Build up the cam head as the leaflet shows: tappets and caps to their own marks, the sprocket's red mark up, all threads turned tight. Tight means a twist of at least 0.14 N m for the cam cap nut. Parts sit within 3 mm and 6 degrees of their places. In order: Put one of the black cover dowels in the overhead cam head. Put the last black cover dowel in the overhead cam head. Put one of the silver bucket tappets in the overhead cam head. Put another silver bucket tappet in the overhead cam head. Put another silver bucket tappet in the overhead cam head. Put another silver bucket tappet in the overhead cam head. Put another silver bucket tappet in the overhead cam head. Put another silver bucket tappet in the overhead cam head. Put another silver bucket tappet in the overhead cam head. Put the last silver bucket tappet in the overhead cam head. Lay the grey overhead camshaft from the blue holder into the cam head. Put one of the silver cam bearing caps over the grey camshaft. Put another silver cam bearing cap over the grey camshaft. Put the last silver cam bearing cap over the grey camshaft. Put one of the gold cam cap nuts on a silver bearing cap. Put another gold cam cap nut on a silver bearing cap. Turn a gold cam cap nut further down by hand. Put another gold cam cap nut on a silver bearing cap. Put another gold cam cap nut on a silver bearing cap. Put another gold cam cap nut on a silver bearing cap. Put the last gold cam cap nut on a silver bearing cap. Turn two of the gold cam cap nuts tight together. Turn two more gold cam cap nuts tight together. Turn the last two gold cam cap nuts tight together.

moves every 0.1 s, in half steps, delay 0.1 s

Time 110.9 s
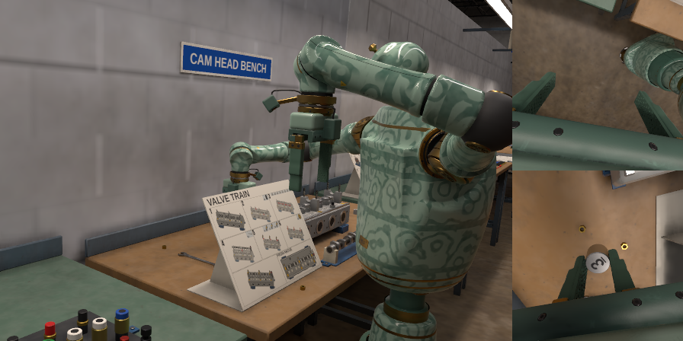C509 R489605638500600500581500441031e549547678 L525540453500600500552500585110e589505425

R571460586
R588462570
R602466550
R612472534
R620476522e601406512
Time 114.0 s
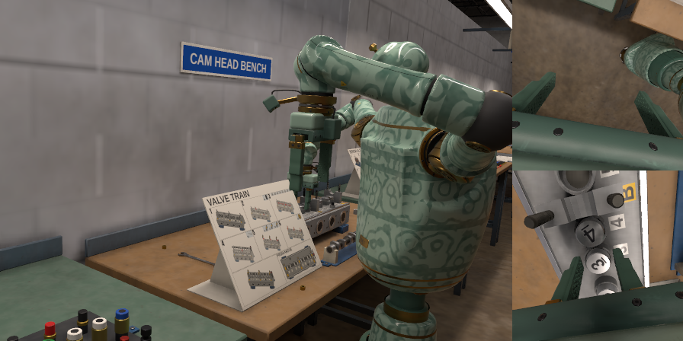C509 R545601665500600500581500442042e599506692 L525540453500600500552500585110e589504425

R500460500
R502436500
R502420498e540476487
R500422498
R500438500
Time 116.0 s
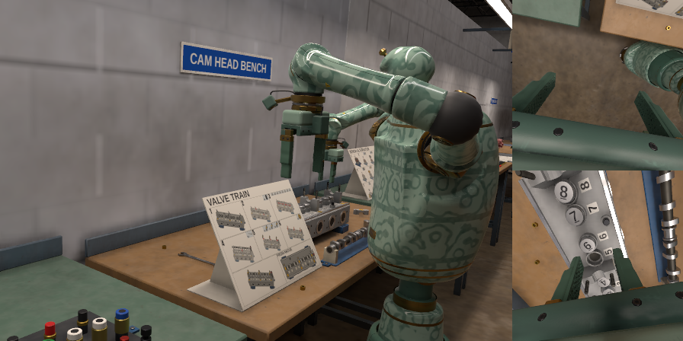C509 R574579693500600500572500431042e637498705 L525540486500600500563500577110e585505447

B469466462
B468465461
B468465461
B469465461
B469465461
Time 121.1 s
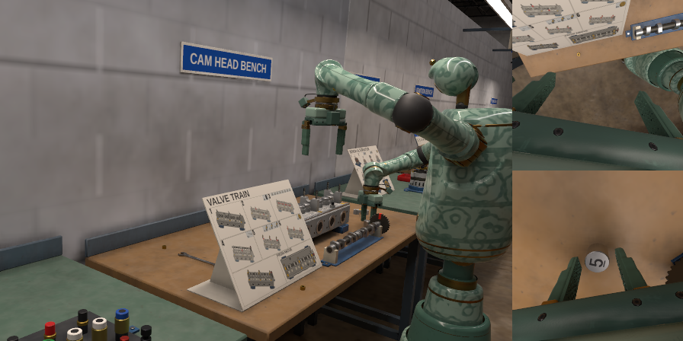C509 R626629727500600501541501409048e690555755 L548540574500600500588500548110e590505518

R501498501500500500460
hold
hold
hold
hold
R500470497
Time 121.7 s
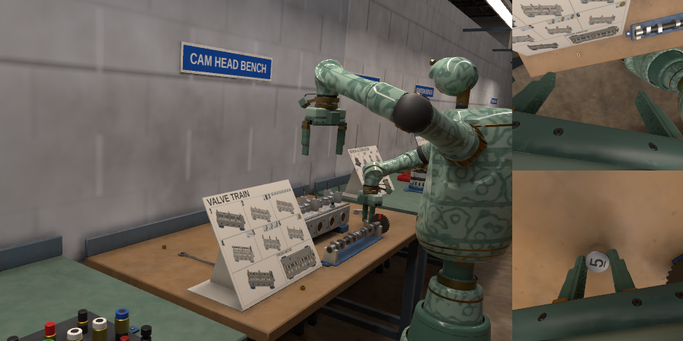C509 R626629727500600501541500409031e690555755 L548540574500600500588500548110e590505518

R497440494
R487416480500498500500
R473404459500494500500
R459410435500486500500
R447424419499480499500
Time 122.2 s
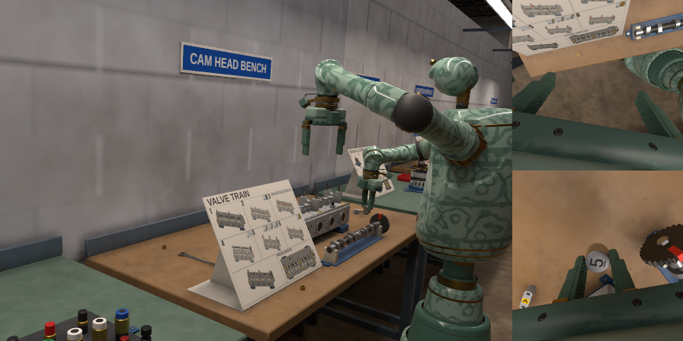C509 R621609721499600501544501410031e686550757 L548539574500600500588500548110e590505518

R437436411499478499500
R432444411500476500500
R420448416500474500500
R411452427499474501500
R400456442499474501500
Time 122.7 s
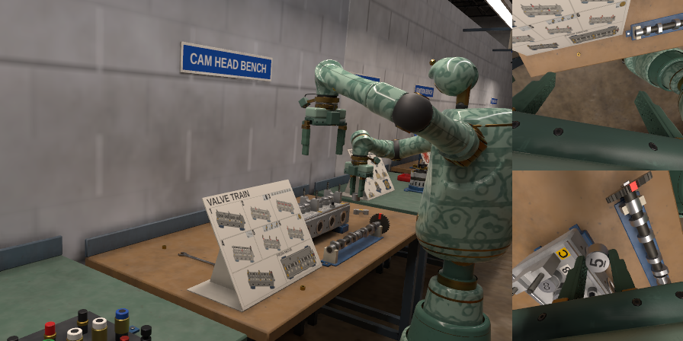C509 R602593697501600500563500422031e655551749 L548540574500600500588500548110e590504518

R390462454499474501500
R384470468500474503500
R382478478500476503500
R393496484500484503500e439462439
R410516488500492503500e454478444
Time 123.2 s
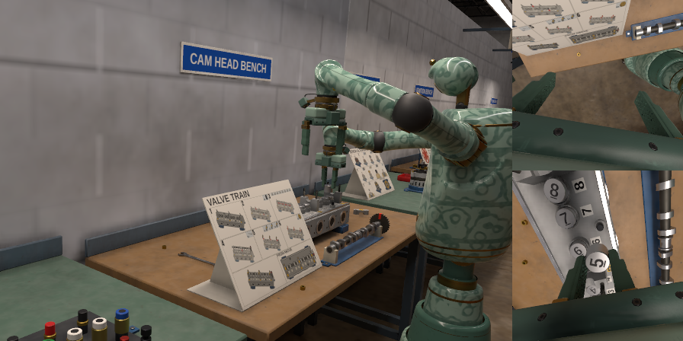C509 R571585687501600500580499439031e630541732 L548540574500600500588500548110e590504518

R444534495500496503500e476506462
R479542501
R496530504
hold
hold
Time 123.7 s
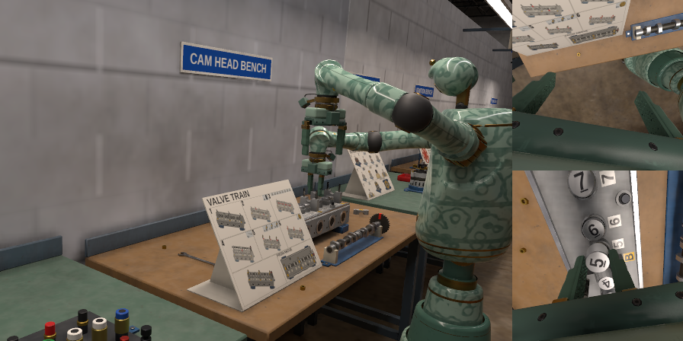C509 R561592686500600500581500442031e623541723 L548540574500600500588500548110e590505518

hold
R498508491
R494516484
R495520488
R500522497
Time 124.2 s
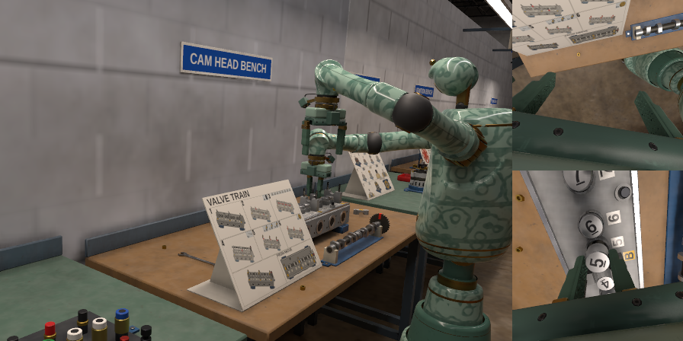C509 R560595684500600500581500442031e622542721 L548540574500600500588500548110e590505518

R503522500
R501522501
R501520499
R500514500
R501508499
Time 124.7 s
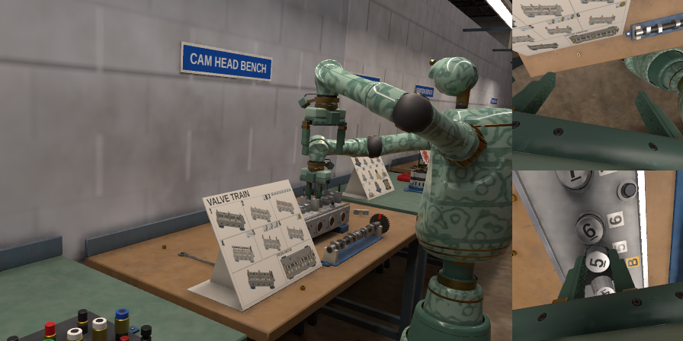C509 R560601684500600500581500441031e622546720 L548540574500600500588500548110e590505518

R501502499
hold
hold
R500498500
hold
hold
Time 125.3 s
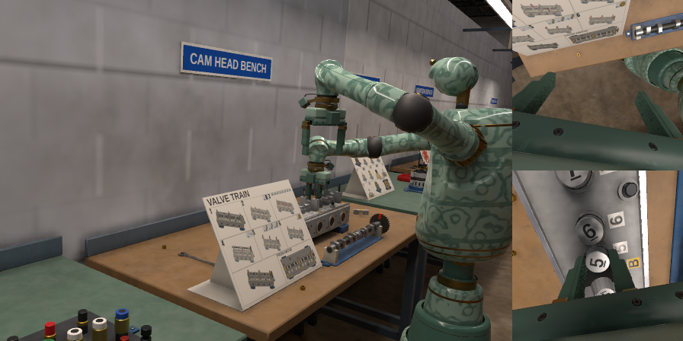C509 R560601684500600500581500442031e622546720 L548540574500600500588500548110e590505518

hold
R500500500501500501511
hold
hold
hold
R504490499499500499500 L504496504
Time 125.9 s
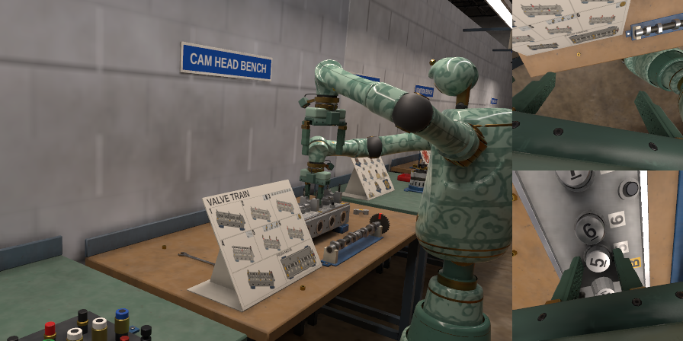C509 R559601684500600501581501442042e622546720 L548540574500600500588500548110e590505518

R507466499 L509490513
R521448499 L517498528500504500500
R554444497 L528530545500510500500
R585454495499500501503 L537562561500520500473
R608470493 L542580570500536500500
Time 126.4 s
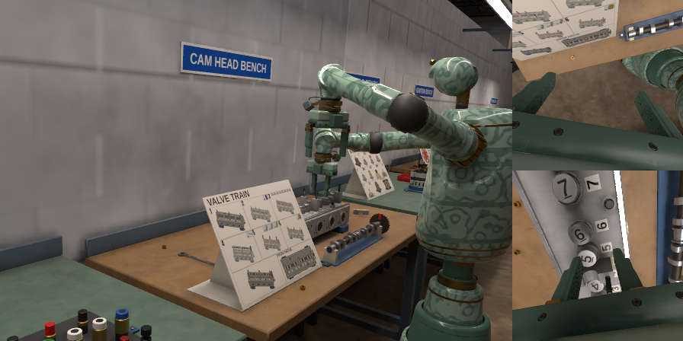C509 R568591683500600500581501442042e624542725 L553544582500600500590500543108e588505520

R618494492 L545586573500546500461
R619518491500500497503 L545590575500552500500
R616538491499500496505 L545590575501554501495
R612552492 L545590575503554500500
R604562492 L546590577501556499500
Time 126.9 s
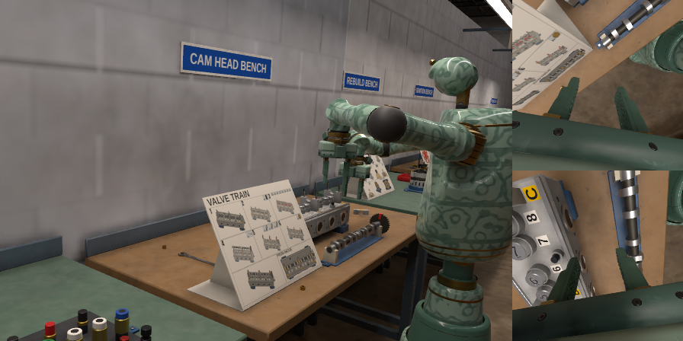C509 R599594681499600500581501442050e639546740 L565568602500600499600500499049e579512529

R588564492 L545590575500556500500
R571560494 L544592574501554501500
R544550495 L542594573503550500500
R523538498 L538594565501544499500
R507518499 L532594555500530500500
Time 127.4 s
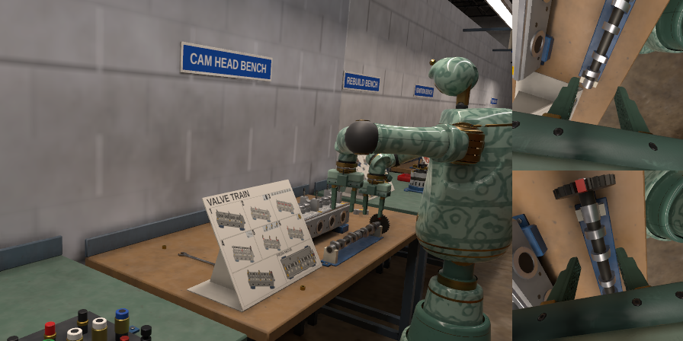C509 R617610679500600499581500442050e651558744 L578594622500600499587499451049e570523549

R503504500 L522586539501518501500
L512566519
L505546506
L500522500
hold
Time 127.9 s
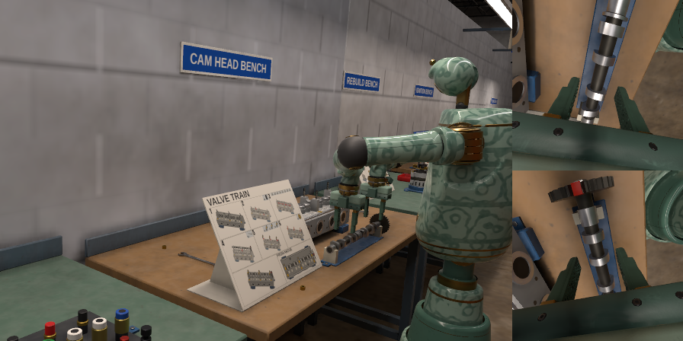C509 R618611679500600499581499442050e652559744 L582612629500600500581500442049e568535561

hold
hold
R500516500 L504514499
R500530503 L507530502
R501534501 L506536500
R501534501 L501532499
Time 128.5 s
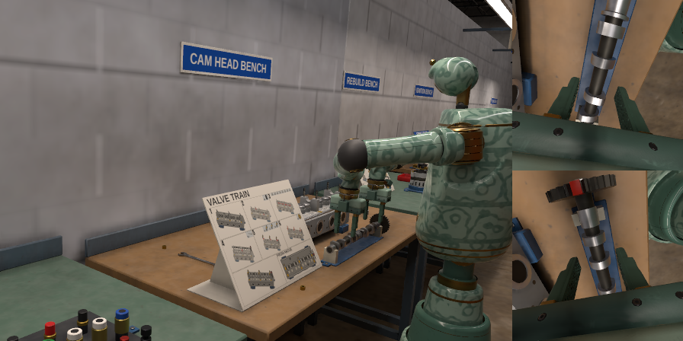C509 R618615680500600499581499442050e653560743 L583615629500600500581500441049e568538562

R500532500 L501530499
R500528500 L500528500
R501526499 L500524500
R501520499 L503520500
R501510499 L501512499
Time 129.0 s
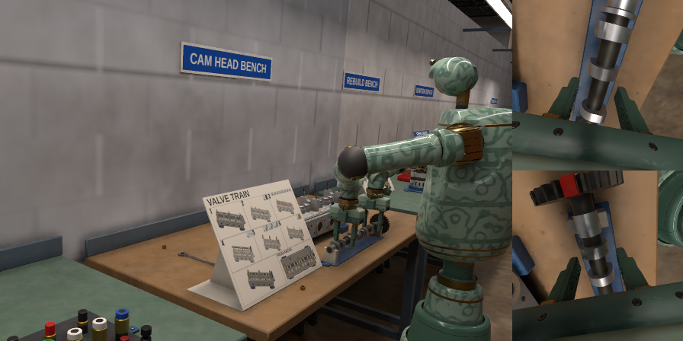C509 R618623680500600499581499442050e655565742 L583624629500600500581500442049e569543563

hold
R500500500
R500500500500500500460 L500498500500500500460
R500500500500500500460 L500498500500500500460
R500498500500500500460 L500498500500500500460
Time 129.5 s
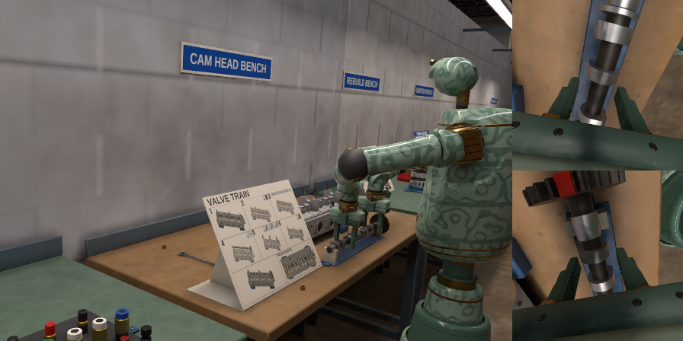C509 R618625680500600499581499442046e655565742 L583625629500600500581500442045e569543563

R501498499501500501478 L501500499500500500479
hold
R500498500500500500500
hold
hold
R500480500 L501482499
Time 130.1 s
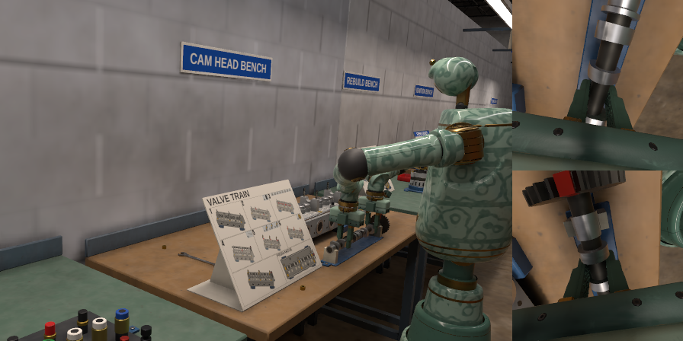C509 R618625680500600500581500442022e655565742 L583625629500600500581500442021e569543563

R500462500 L501462501
R500438500 L499438501
R499416501 L498422504
R488408508 L490410509
R477410516 L480408516
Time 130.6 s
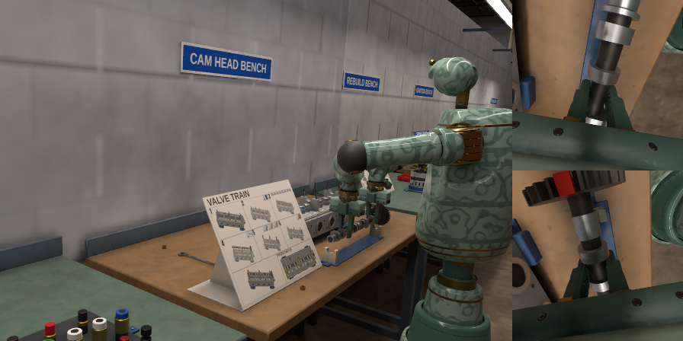C509 R618613680500600500581500442022e652560743 L582614630500600500581500441021e568537561

R468418524 L468416524
R458424531 L459422532
R449432536 L450430538
R442436540 L443436542
R440444541 L442442543
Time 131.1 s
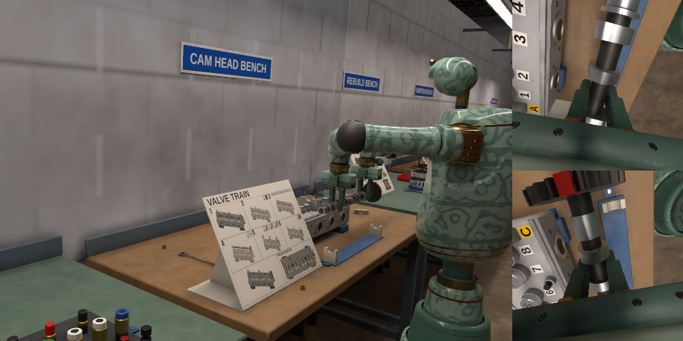C509 R607593687500600500581499442022e648547747 L572593637500600499581500441021e567524566

R437448544 L439448546
R436452545501502501500 L437452547
R436456545 L437456547
R436462545 L439462546501500501500
R439472543 L440472544
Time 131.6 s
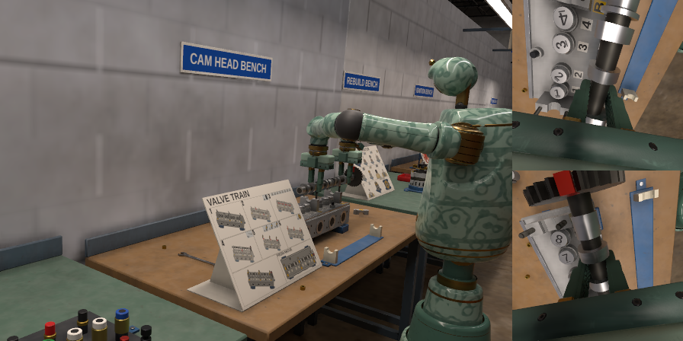C509 R590580700501600500581499442022e644536746 L554581650500600499581499441021e568516579

R449490536 L449490536
R462510527 L465510527
R481520515 L482522513501500501500
R496520504 L497522503
R503510497 L503512497
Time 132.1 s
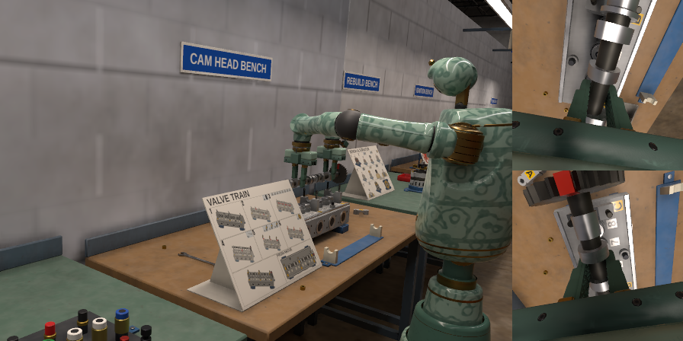C509 R577581709501600499581499442022e640535744 L542581659500600500581500442021e571518592

hold
hold
hold
R501492499500502500500
hold
L507492496
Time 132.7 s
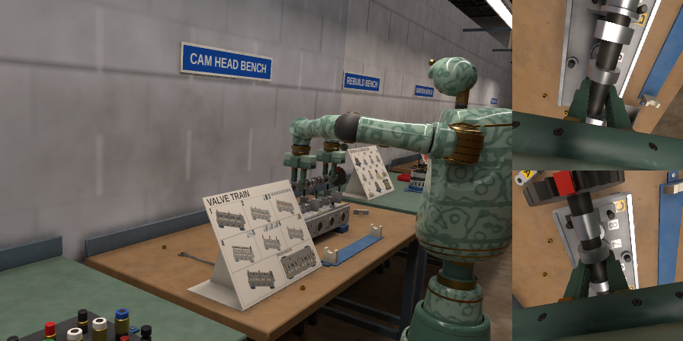C509 R577584709500600500581500442022e640536744 L542584659500600500581500442021e571520592

hold
hold
hold
R503500500 L504502499
R503510497 L504512499
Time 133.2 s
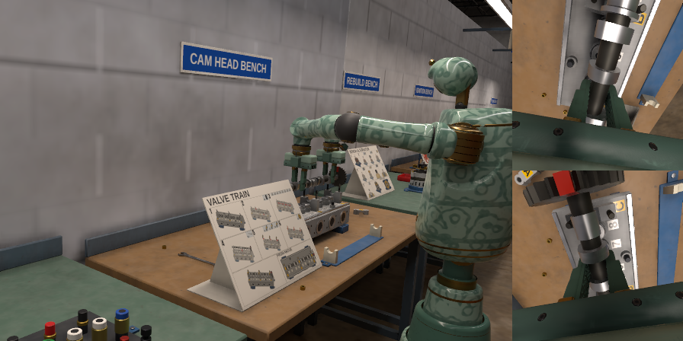C509 R577584709500600500582499442022e640536744 L542584658500600500581500442021e571519592

R503514497 L501516499
R503512497 L501514499
R503510497 L503512497
R503510497 L503514497
R501510499 L503514497
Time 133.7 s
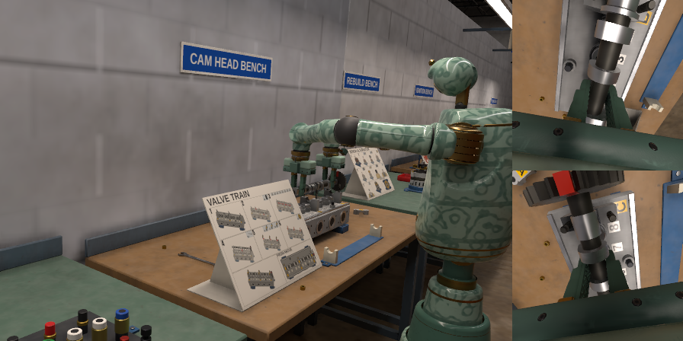C509 R577589709501600500581499442022e641539743 L542589658500600500581500441021e570523592

R501510499 L504512499
R504510499 L504510499
R504508499 L504510499
R501508499 L503510497
R501508499 L501510499
